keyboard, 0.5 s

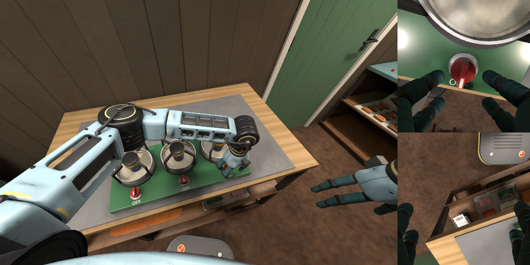R 369 389 104, 0 100 -1, -99 0 11, 112, tips 19 -66 131, 19 66 131, -19 66 131, -19 -66 131. L 125 526 251, 1 100 -2, 88 0 48, 42, tips 19 29 131, 19 -30 131, -19 -31 131, -19 31 131. Base. Camera 608, 0 77 64, 100 0 0

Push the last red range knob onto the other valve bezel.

L> a2 r97 w5 i1 z17 thumb 0 9 0 index 0 -9 0 middle 0 -9 0 ring 0 8 0
